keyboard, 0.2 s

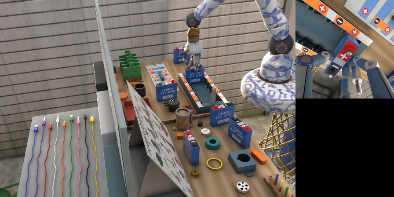R 199 746 1428, 4 100 -1, -26 2 97, 23, tips 0 -33 146, 5 10 144, -11 9 142. Base. Camera 838, -3 54 84, 100 5 0

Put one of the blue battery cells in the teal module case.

> r4 w1 z22 thumb 0 -2 0 index 20 8 2 middle -12 6 3
